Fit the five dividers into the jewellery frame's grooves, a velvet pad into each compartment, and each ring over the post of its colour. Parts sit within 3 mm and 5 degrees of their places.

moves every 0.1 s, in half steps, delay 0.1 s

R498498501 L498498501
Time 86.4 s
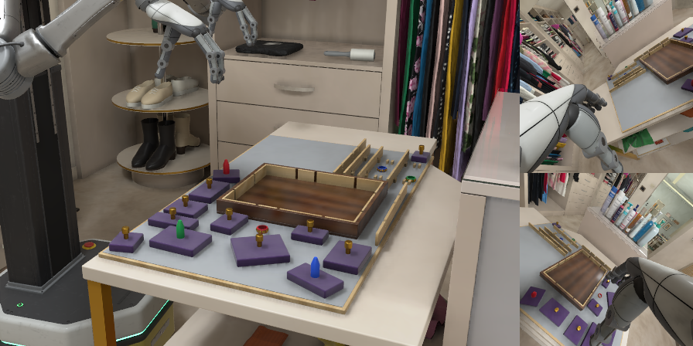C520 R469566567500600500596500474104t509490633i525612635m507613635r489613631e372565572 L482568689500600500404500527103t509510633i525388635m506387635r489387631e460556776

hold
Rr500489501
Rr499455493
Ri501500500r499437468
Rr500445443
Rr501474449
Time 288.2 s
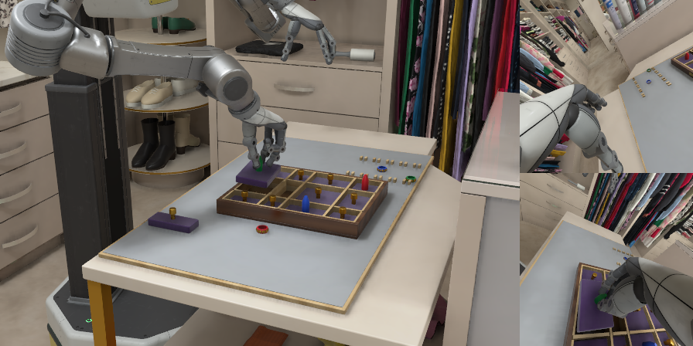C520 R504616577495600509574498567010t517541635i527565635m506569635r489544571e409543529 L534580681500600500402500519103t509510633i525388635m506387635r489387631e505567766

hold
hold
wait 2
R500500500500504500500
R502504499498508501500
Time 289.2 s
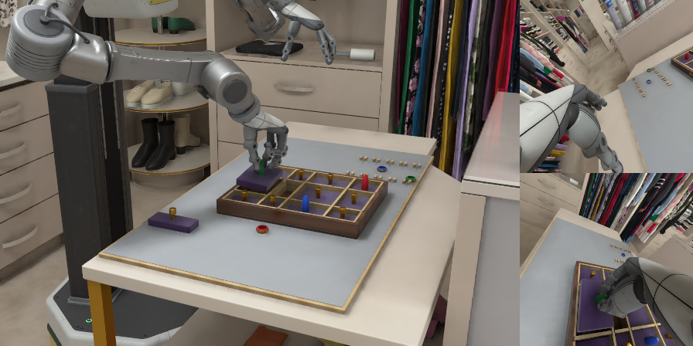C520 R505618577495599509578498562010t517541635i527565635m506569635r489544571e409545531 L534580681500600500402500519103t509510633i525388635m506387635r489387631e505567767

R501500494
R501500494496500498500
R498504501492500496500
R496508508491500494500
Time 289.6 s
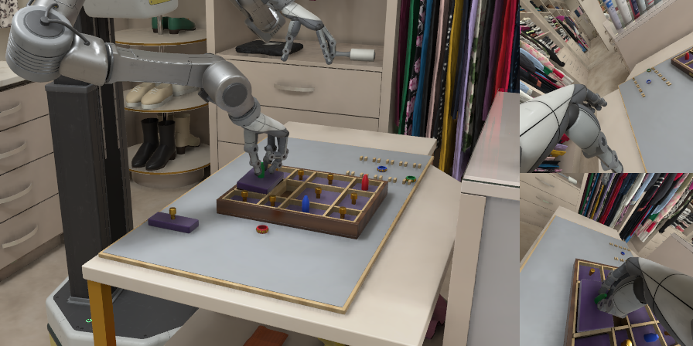C520 R506619575495600508579499562010t517541635i527565635m506569635r489544571e408546531 L534580681500600500402500519103t509510633i525388635m506387635r489387631e505567767

R496508508491500494500
R496508508492500496500
R495508506492500496500
R496510505
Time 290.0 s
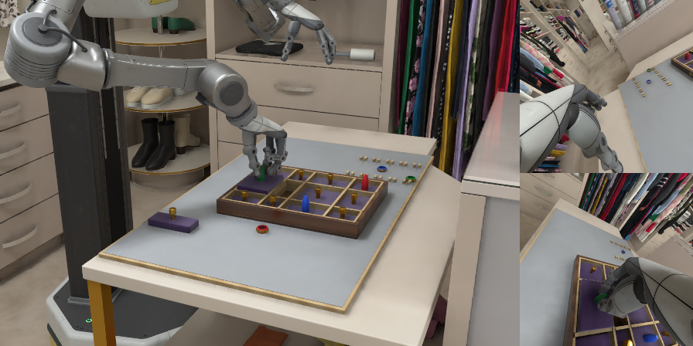C520 R505621576499600502579500562010t517541635i527565635m506569635r489544571e406549533 L534580681500600500402500519103t509510633i525388635m506387635r489387631e505567766

R498510504
R500510503
R498510501
R498508501
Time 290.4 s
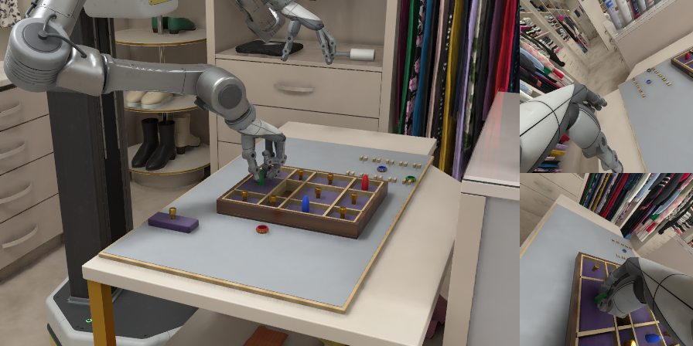C520 R505624576500600500578500562010t517541635i527565635m506569635r489544571e406551534 L534580681500600500402500519103t509510633i525388635m506387635r489387631e505567766

R498508501
R500506503
hold
hold
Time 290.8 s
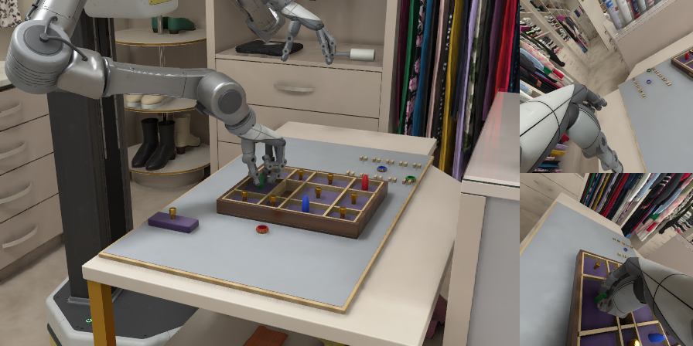C520 R505626576500600500578500562010t517541635i527565635m506569635r489544571e406552535 L534580681500600500402500519103t509510633i525388635m506387635r489387631e505567766

Rt500501499i498492497
Ri499496499
Rt500501500i500501500
Rt500501500m500501500
Rt500501500i500502500m500502500
Rt500500499m500502500
Rt500498500i500503500m500503500
Rt499493499i500506500m500506500
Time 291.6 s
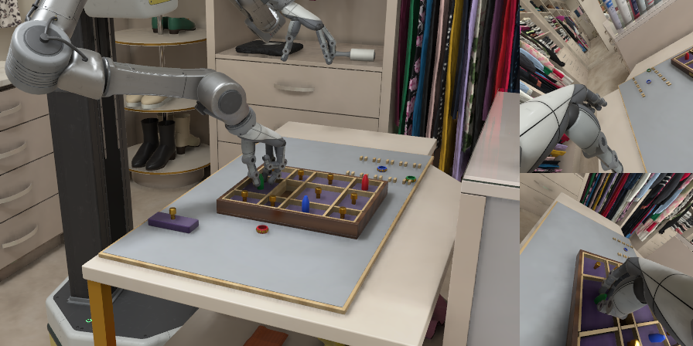C520 R505626576500600500578500562014t517539635i527567635m507571635r489544571e406552535 L534580681500600500402500519103t509510633i525388635m506387635r489387631e505567766

Rt499491499m500505500
Ri499503500m500502500
Rt499497500
Ri499499500m500498500
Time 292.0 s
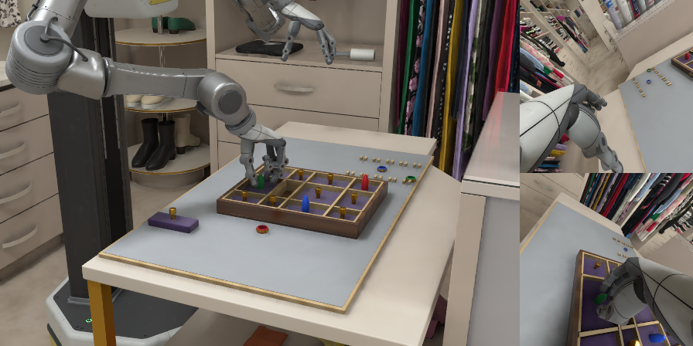C520 R505626576500600500578500562027t515531634i526573635m507576635r489544571e406552535 L534580681500600500402500519103t509510633i525388635m506387635r489387631e505567766

Ri500498500m500498500
Rm500497501
hold
Rm500497500
R498496501
R497478502
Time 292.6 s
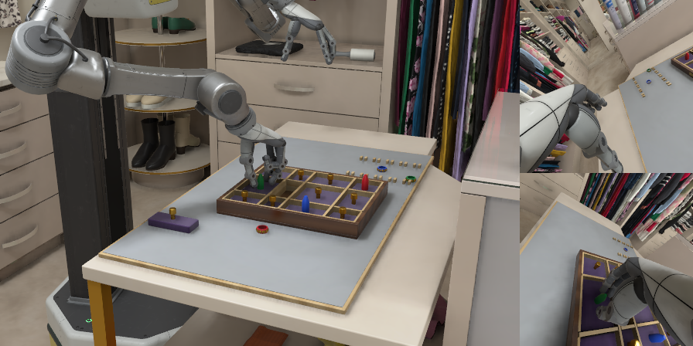C520 R505626576500600500578500562025t515530634i526571635m506572636r489544571e406552535 L534580681500600500402500519103t509510633i525388635m506387635r489387631e505567766

R497456502
R484442492500506500500
R467438474500514500500
R438450454500532500500e414460500
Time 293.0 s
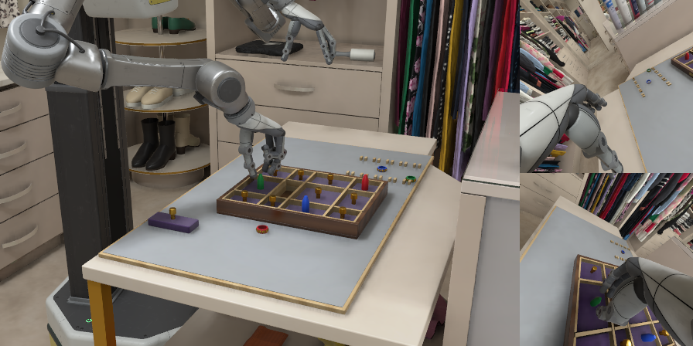C520 R504619576500600500579500561024t515530634i526571635m506571635r489544571e404548533 L534580681500600500402500519103t509510633i525388635m506387635r489387631e505567766

R414464434500550500500e377472521
R398480423500564500500e355492549
R395490418500570500500e355514576
R393502414498574501500e365528596
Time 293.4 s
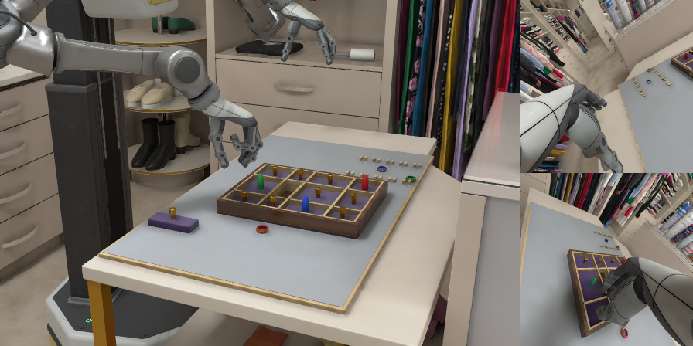C520 R488611563500600501595499533024t515530634i526571635m506571635r489544571e381541536 L534580681500600500402500519103t509510633i525388635m506387635r489387631e505567767

R394512413497572502500
R405522425497558502500
R422532438498544501500
R449538460497526500500
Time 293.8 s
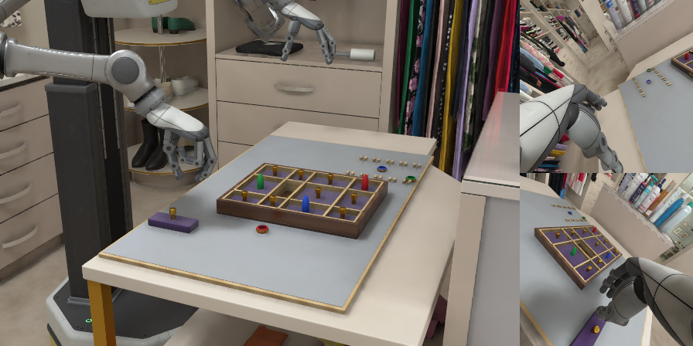C520 R468613546500600501599500485024t515530634i526571635m506571635r489544571e357546555 L534580681500600500402500519103t509510633i525388635m506387635r489387631e505567767

R473538480497512500500
R488526494498504501500
R494512499498502501500
R497504502
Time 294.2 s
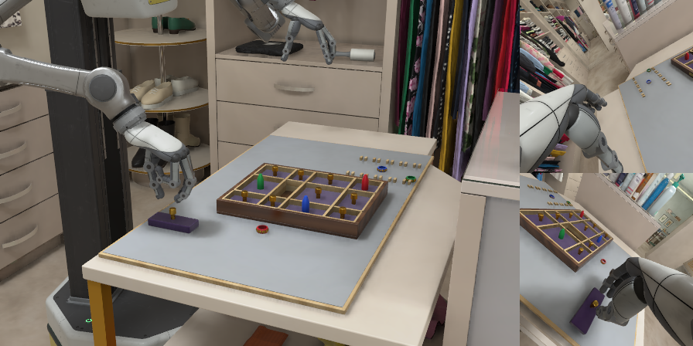C520 R461620540500600501596500473024t515530634i526571635m506571635r489544571e352549563 L534580681500600500402500519103t509510633i525388635m506387635r489387631e505567767

hold
hold
hold
hold
R498514501t500501500i500499501m500499500
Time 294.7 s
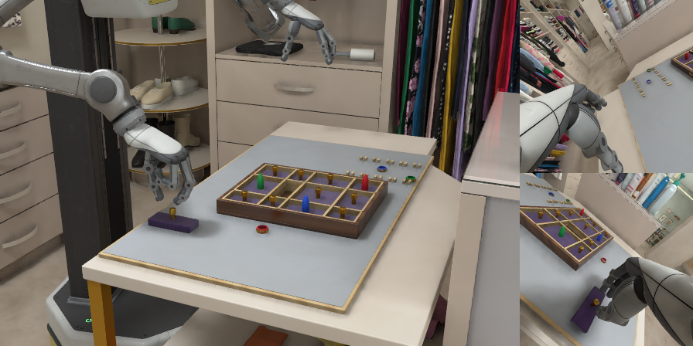C520 R461620540500600500596500473024t515530634i526571635m506571635r489544571e352550563 L534580681500600500402500519103t509510633i525388635m506387635r489387631e505567767

R498528501t500505499i499500500
R498534501t500501500i500500501
R500528503i500499500
R500514503500500500500
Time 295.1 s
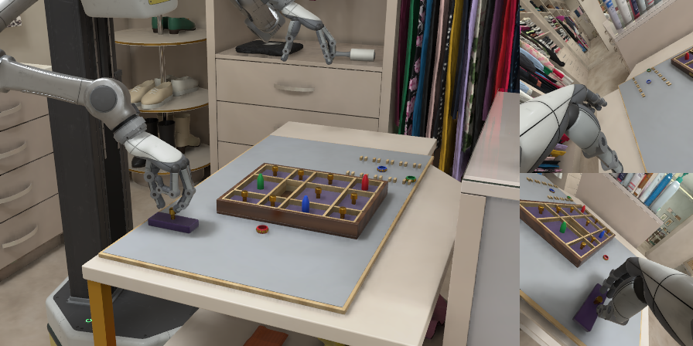C520 R460625540500600500596500473021t516533634i525570635m506570635r489544571e353553565 L534580681500600500402500519103t509510633i525388635m506387635r489387631e505567767

R498504501
R498498501
hold
Rt501507500i500496500
Ri500492497
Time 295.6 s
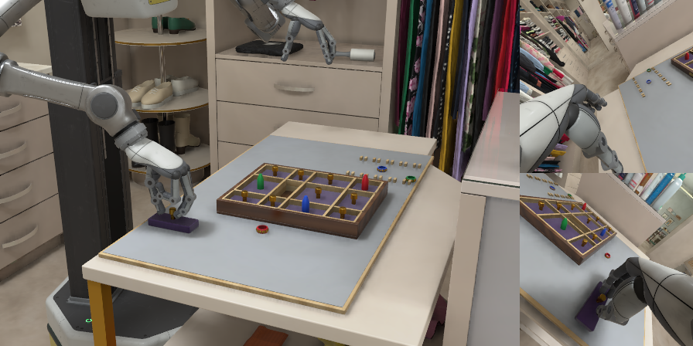C520 R461628540500600500596500473022t515532634i526569636m506570635r489544571e354554565 L534580681500600500402500519103t509510633i525388635m506387635r489387631e505567767

Rt501507500i499492498
Rt501506500i499492497
Rt501508499i499493498
Rt502511498i499493497
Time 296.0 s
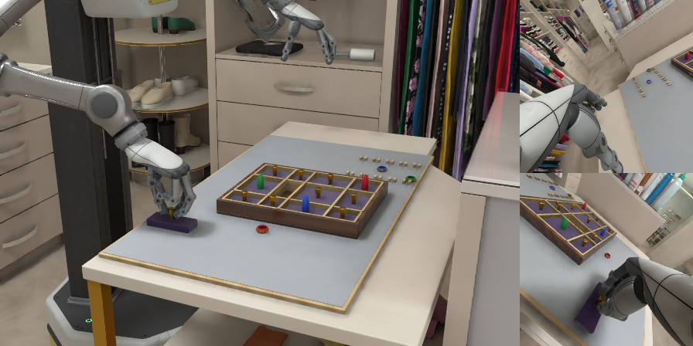C520 R461628540500600500596500473012t516538635i525563634m506570635r489544571e354554565 L534580681500600500402500519103t509510633i525388635m506387635r489387631e505567767

Rt503514496
Rt503515496
hold
hold
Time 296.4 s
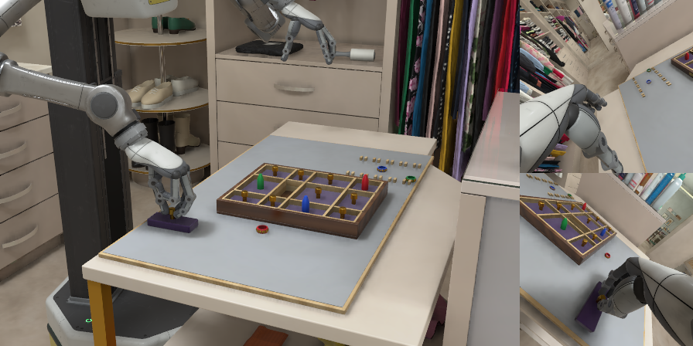C520 R461627540500600500596500473010t517541635i526564634m506570635r489544571e354554565 L534580681500600500402500519103t509510633i525388635m506387635r489387631e505567767

R500476503
R506454505500496500500
R522436514499488498500
R542430524499476498500
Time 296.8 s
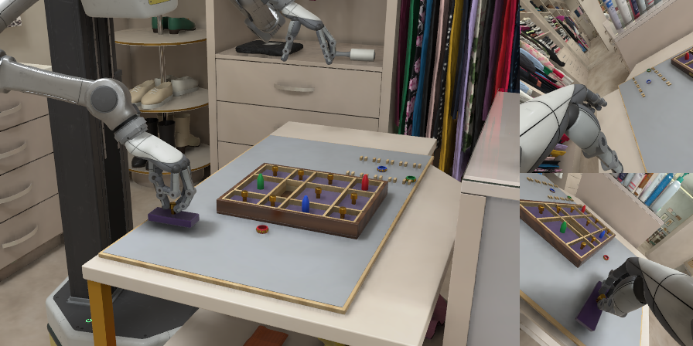C520 R461623540500600500596500474009t517542635i526565634m506570635r489544571e353552564 L534580681500600500402500519103t509510633i525388635m506387635r489387631e505567767

R565438537496458498500
R581454545496444498500
R585472547496434498500
R581482548496430498500
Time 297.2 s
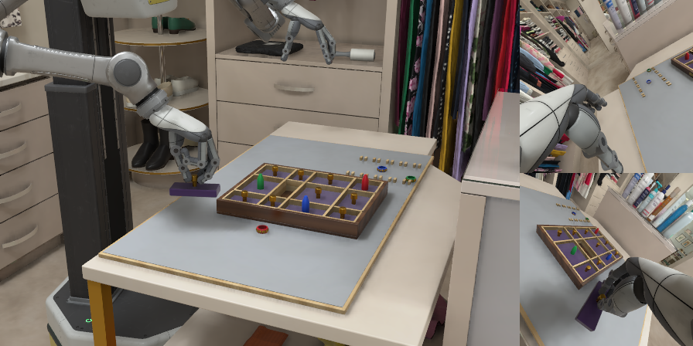C520 R474611547501600498600499501009t517542635i526565634m506570635r489544571e363542548 L534580681500600500402500519103t509510633i525388635m506387635r489387631e505567767

R577490546493430497500
R576494544493432497500e630442427
R577496543494432499500e636456443
R577498543493430500500e635472458
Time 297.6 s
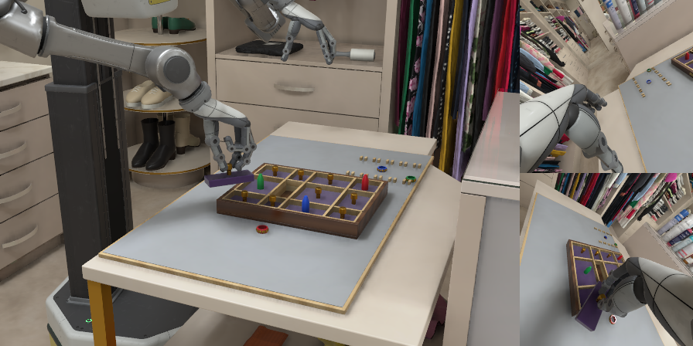C520 R490610556504600494587500549009t517542635i526565634m506570635r489544571e387528529 L534580681500600500402500519103t509510633i525388635m506387635r489387631e505567767

R580502544493430500500e634504478
R585504547493432500500
R584510549493440500500
R572516542494454502500
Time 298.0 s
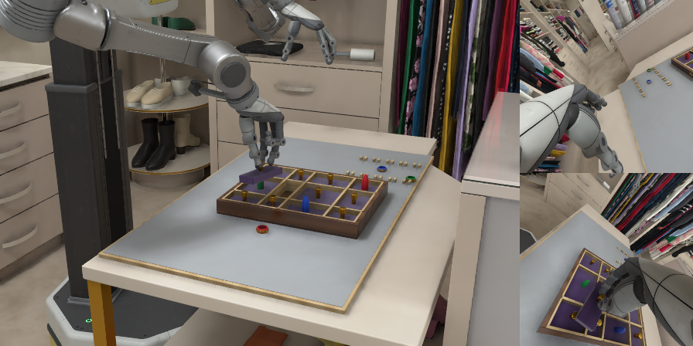C520 R507611565507599491554504584009t517542635i526565634m506570635r489544571e414528524 L534580681500600500402500519103t509510633i525388635m506387635r489387631e505567767

R546522531496472501500
R522520517497486500500
R505514507
R501506502
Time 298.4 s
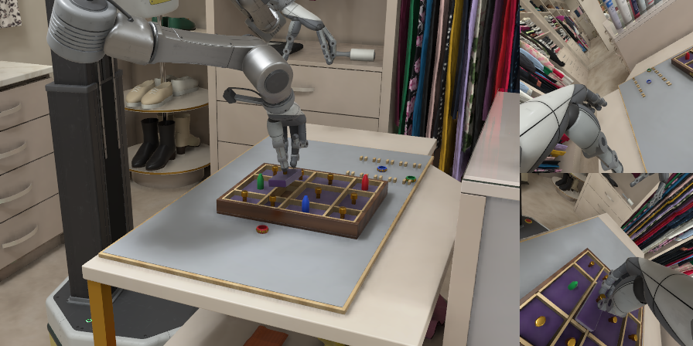C520 R519615571509599489532507594009t517542635i526565634m506570635r489544571e429537527 L534580681500600500402500519103t509510633i525388635m506387635r489387631e505567766

R500502503
hold
R500498503500500500500
hold
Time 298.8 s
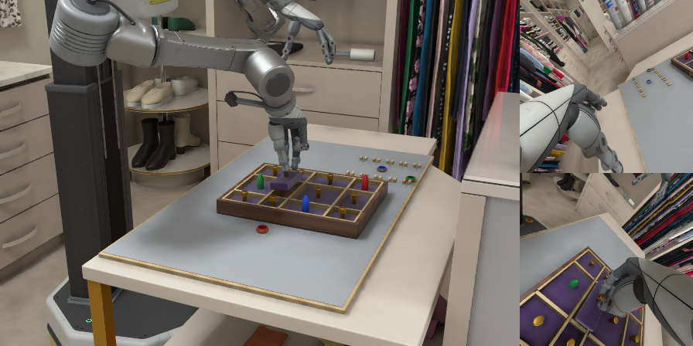C520 R519616571509599489532507595009t517542635i526565634m506570635r489544571e430538527 L534580681500600500402500519103t509510633i525388635m506387635r489387631e505567767

hold
R498498501
R498502501
R498506501
R498508501
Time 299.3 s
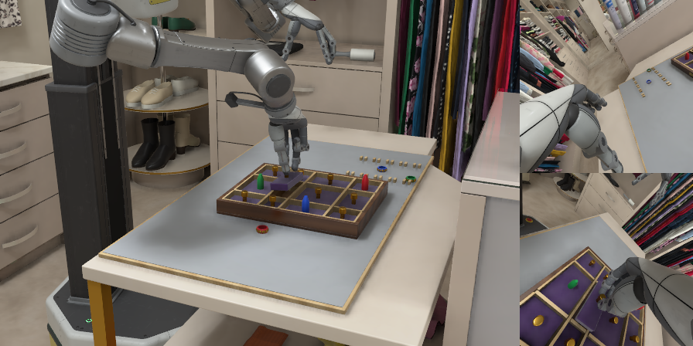C520 R519617571509599489532507595009t517542635i526565634m506570635r489544571e430538527 L534580681500600500402500519103t509510633i525388635m506387635r489387631e505567767

R498508501
R496506505
R495502511
R497500510503500500500
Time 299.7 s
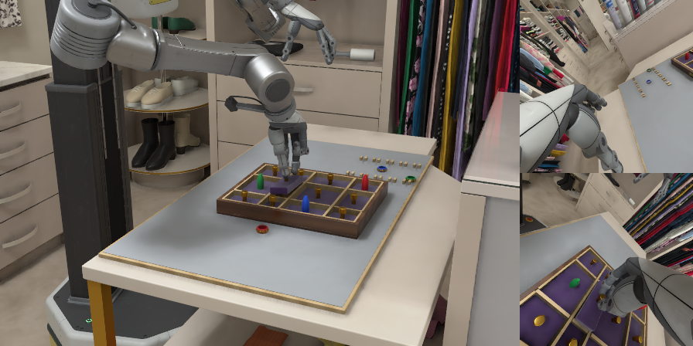C520 R519619571509599489532507595009t517542635i526565634m506570635r489544571e430539528 L534580681500600500402500519103t509510633i525388635m506387635r489387631e505567767

R500504503505500504500
R503506498509500509500
R505508497511500509500
R504508495509500509500
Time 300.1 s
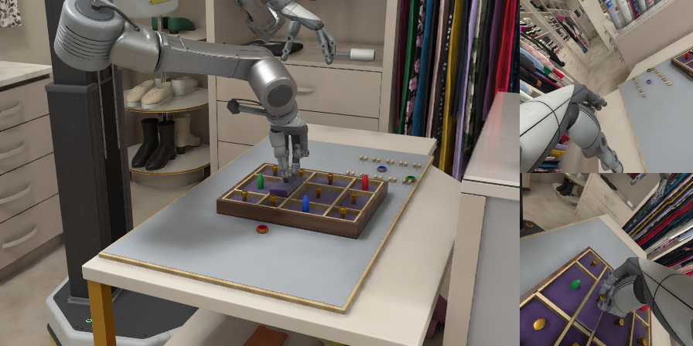C520 R519620571505600494532504595009t517542635i526565634m506570635r489544571e431540528 L534580681500600500402500519103t509510633i525388635m506387635r489387631e505567767

R502508496507500507500
R502508499506500505500
R500508500
R498508501
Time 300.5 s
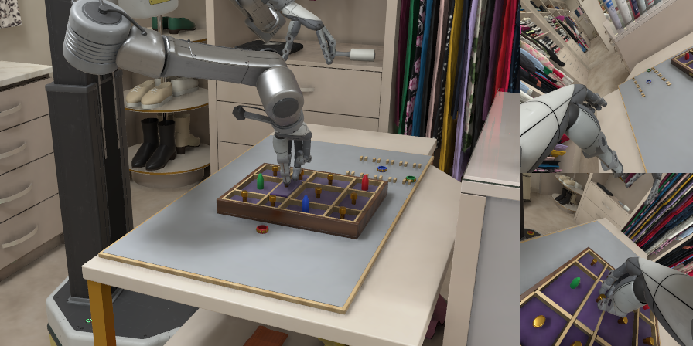C520 R520623571501600500531500595009t517542635i526565634m506570635r489544571e434542530 L534580681500600500402500519103t509510633i525388635m506387635r489387631e505567767

R498508501
R498510501
R500510503
R500508503
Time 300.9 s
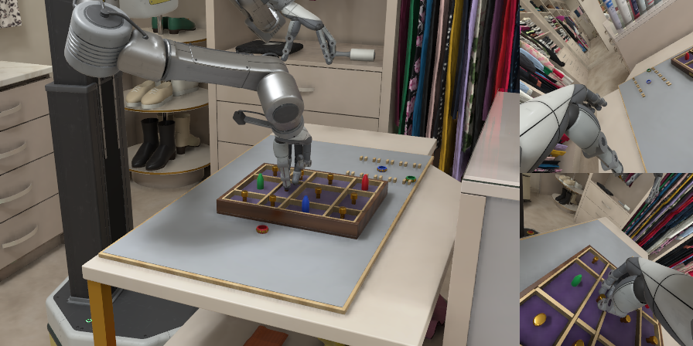C520 R520625570501600500532500595009t517542635i526565634m506570635r489544571e434543530 L534580681500600500402500519103t509510633i525388635m506387635r489387631e505567767

hold
R498500501
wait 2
Rt500500499i499493498
Rt500500499i500498499
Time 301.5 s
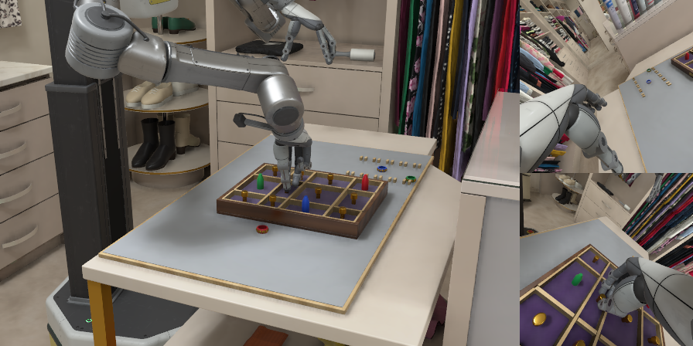C520 R520626571501600500531500595009t517542635i526565634m506570635r489544571e435544531 L534580681500600500402500519103t509510633i525388635m506387635r489387631e505567767

Rt500501500i500501500
Rt500501500m500501500
Ri500502500m500502500
Rt500499500
Rt499497500i500504500m500504500
Rt499491499i500507501m500505500
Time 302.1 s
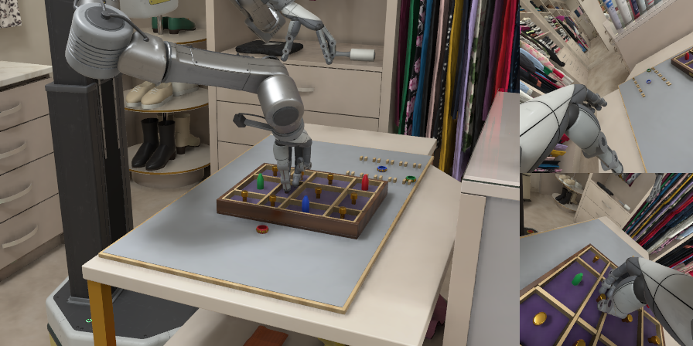C520 R520626570501600500531500595013t517541635i527567634m506572635r489544571e435544531 L534580681500600500402500519103t509510633i525388635m506387635r489387631e505567767

Rt498490499i499506501m500504500
Rm500501500
Rt499497500i499500500m500499500
Ri500499500m500498500
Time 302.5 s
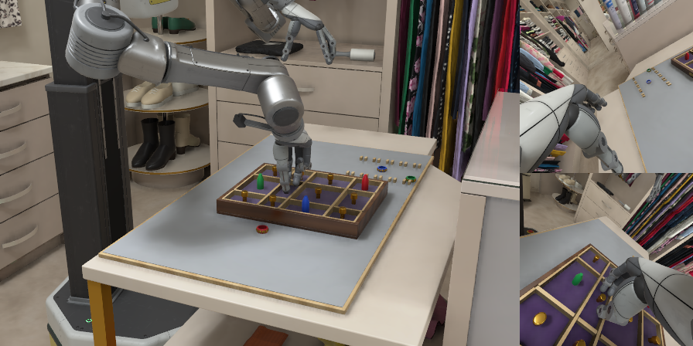C520 R520626570501600500531500595028t515531634i526574635m507576635r489544571e435544531 L534580681500600500402500519103t509510633i525388635m506387635r489387631e505567767

Ri500498500m500497500
Ri500498500m500497500
Ri500498500m500497500
R498498504
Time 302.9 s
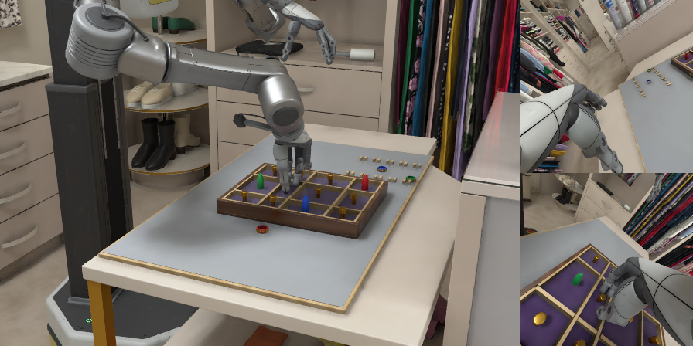C520 R520626570501600500531500595025t515531634i526572635m506573635r489544571e435544531 L534580681500600500402500519103t509510633i525388635m506387635r489387631e505567767

R499492506
R499474506
R497452500500502500500
R493438490500506500500
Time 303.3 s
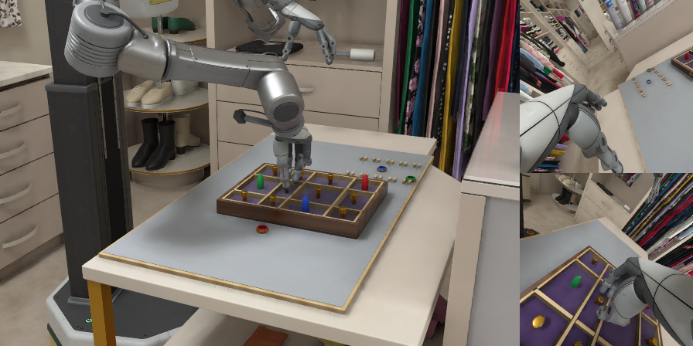C520 R520623571501600500532500595024t515531634i526571635m506571635r489544571e434543530 L534580681500600500402500519103t509510633i525388635m506387635r489387631e505567767

R488438476500514500500
R482458461501526502500
R479482453501532502500
R482502461500524500500
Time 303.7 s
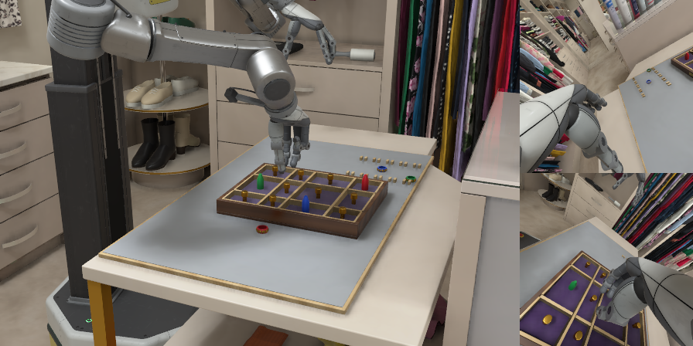C520 R517613565500600500544500590024t515531634i526571635m506571635r489544571e429535526 L534580681500600500402500519103t509510633i525388635m506387635r489387631e505567767

R488510476500514500500
R496508491
hold
hold
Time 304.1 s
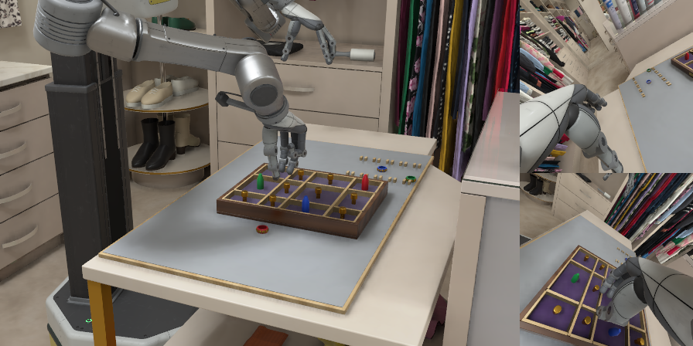C520 R515615560500600500552500585024t515531634i526571635m506571635r489544571e424533525 L534580681500600500402500519103t509510633i525388635m506387635r489387631e505567767

R497498502
hold
Rt499495501i499507502m500495497
Rt497482502i497521503m499482483
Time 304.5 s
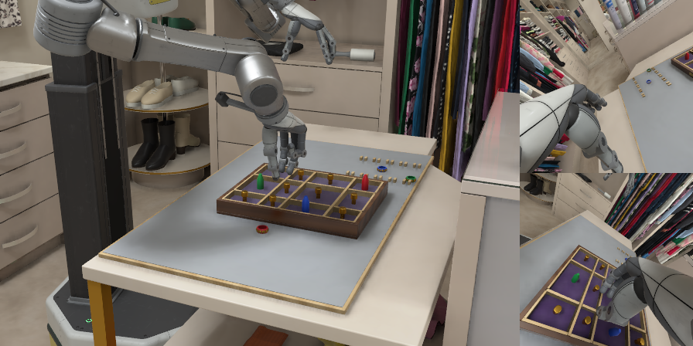C520 R515615560500600500552500585024t515531634i526571635m506571635r489544571e424533525 L534580681500600500402500519103t509510633i525388635m506387635r489387631e505567767

Rt495469500i496533501m499476464
Rt495466498i493531498m500483458
Rt496475497i494521496m501495467
Ri495510497m501498483
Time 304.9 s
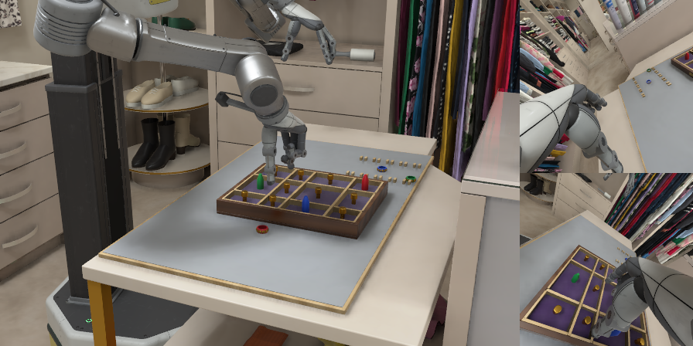C520 R515615560500600500552500585063t510497635i520607636m506547594r489544571e424533525 L534580681500600500402500519103t509510633i525388635m506387635r489387631e505567767

Rm501498493
Ri499503499m500500495
R497494500500502500500t500504501i499498501
R491488484500510500500t501508501i499493501
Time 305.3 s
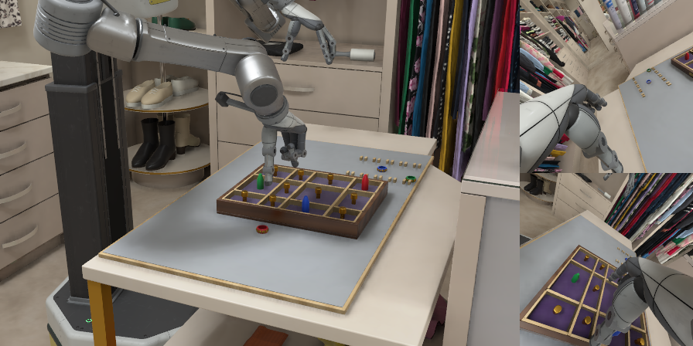C520 R515615560500600500552500585073t509490633i517612634m507546582r489544571e424533525 L534580681500600500402500519103t509510633i525388635m506387635r489387631e505567767

R485482464500520500500t502511501i500490501
R473484438499540498500t502511500i500490500e456458487
R467494418499556498500t501509500i500490500e445452488
R465508417500558500500t502509496i500490496
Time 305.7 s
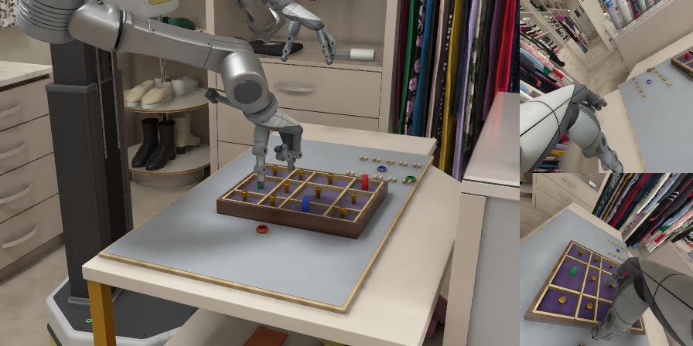C520 R511612550500600500569500572055t511503634i516600636m506547580r489544571e418528523 L534580681500600500402500519103t509510633i525388635m506387635r489387631e505567767

R471526428500548500500t502510493i500489493
R477548447499534498500t503510490i500490490
R486562466499520498500t502510491i500490491
R491554484t502510495i501490495
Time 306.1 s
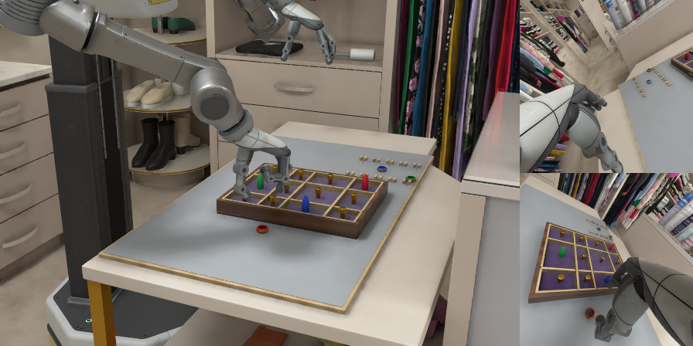C520 R506619536500600501588500548035t514516626i516585627m506547580r489544571e409524523 L534580681500600500402500519103t509510633i525388635m506387635r489387631e505567767

R497536495t502509498i501490498
R498518501497502500500i501490500
R498508504i501495500
R498502504t501503500i501495500
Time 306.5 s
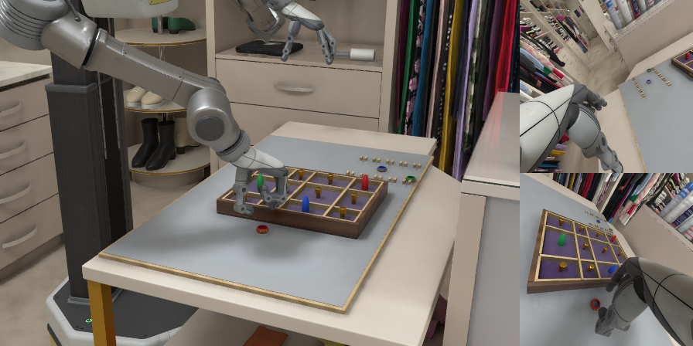C520 R506626535500600500589500545019t515525623i517573624m506547580r489544571e409530525 L534580681500600500402500519103t509510633i525388635m506387635r489387631e505567767

Rt500504500
Rt501504500
Rt500501500
Rt500504499i500495499m500500499r500500499
Rt500502500i499500500m501500500r500500501
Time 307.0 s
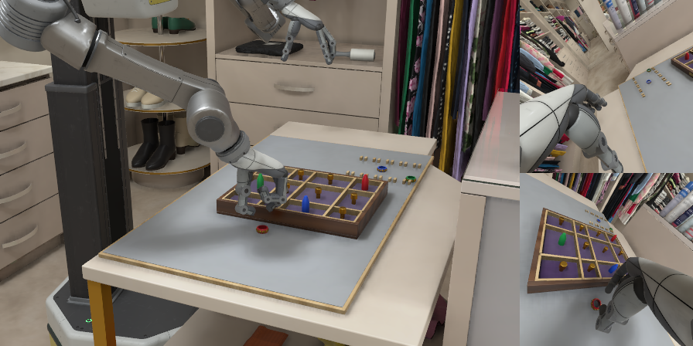C520 R506627535500600500589500545013t516529622i518570624m506547580r489544571e409531525 L534580681500600500402500519103t509510633i525388635m506387635r489387631e505567767

Rt500504499i500498499r500500499
Rt500501500i500502500m500500501r500500501
hold
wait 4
R496516505
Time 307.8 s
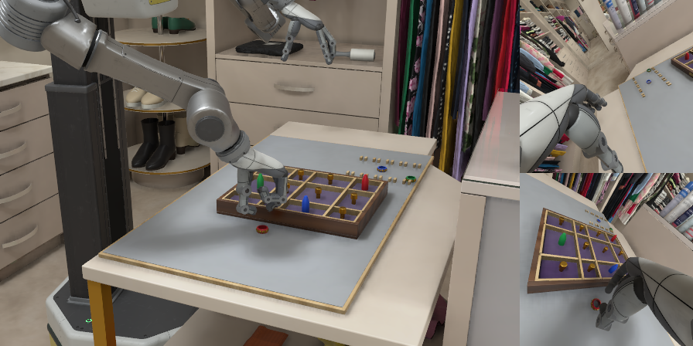C520 R506627535500600500589500545010t517532622i518570623m507547580r489544572e409531525 L534580681500600500402500519103t509510633i525388635m506387635r489387631e505567767

R495532506
R495540506
R498534504
R500518503
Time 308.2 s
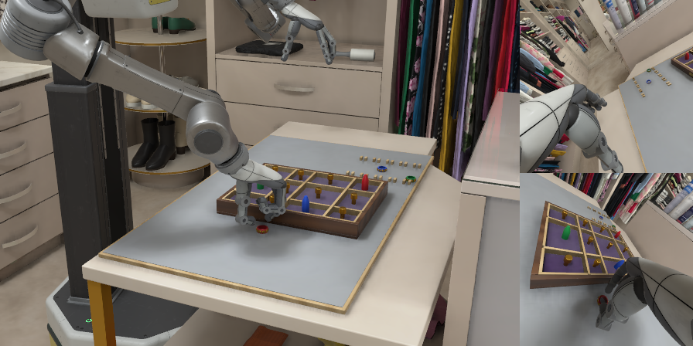C520 R505634535500600500589500545010t517532622i518570623m507547580r489544572e410535526 L534580681500600500402500519103t509510633i525388635m506387635r489387631e505567767

R500504503500500500500
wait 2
Rt500501500i500499500
Rt501504500i500496500
hold
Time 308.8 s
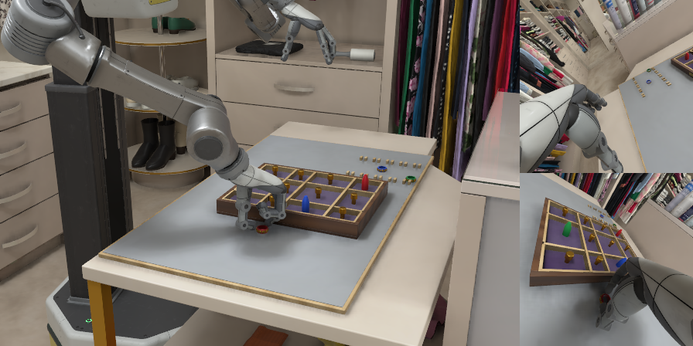C520 R505635535500600500589500545010t517532622i518569623m507547580r489544572e410537527 L534580681500600500402500519103t509510633i525388635m506387635r489387631e505567767

Rt501505500i501496500
R498498501t500500501i500500501
Rt500503499i500497499m500500499r500500499
Rt501505498i501494497m500500497r500500497
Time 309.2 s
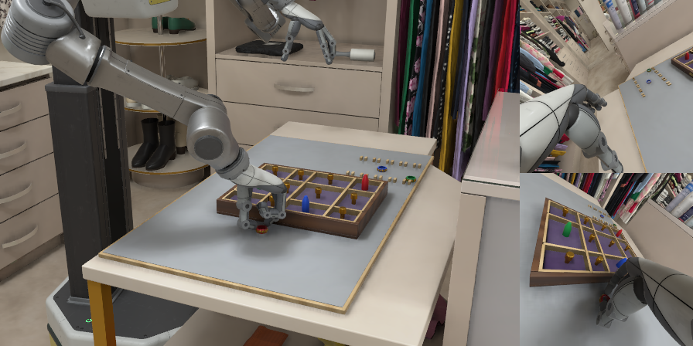C520 R505635536500600500589500545006t517535623i519567624m507547580r489544572e410537527 L534580681500600500402500519103t509510633i525388635m506387635r489387631e505567767

Rt500508497i501492496m500500496
Rt500508497r500500497
Rt501509498i501492497m500500497r500500497
Rt501509498m500500497r500500497
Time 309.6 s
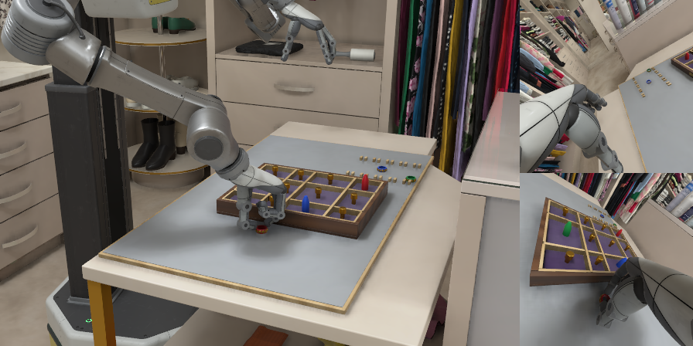C520 R505635536500600500589500545006t517535622i518567624m507547577r489544569e410537527 L534580681500600500402500519103t509510633i525388635m506387635r489387631e505567767

Rt501509497m500500497r500500497
Rt501508497m500500497r500500497
R500494503
R500476503t501508497i502491496m500500497r500501497
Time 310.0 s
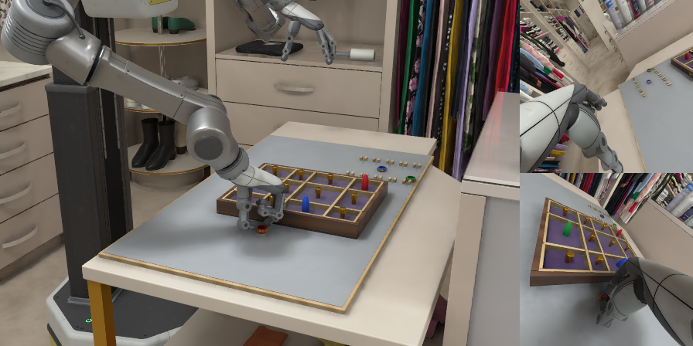C520 R505635536500600500589500545006t517535623i518567624m507547573r489544565e410537527 L534580681500600500402500519103t509510633i525388635m506387635r489387631e505567767

R505452507
R519432516t501508497m500500497r500501498
R538424532
R560434550t501508497m500501498r500501498
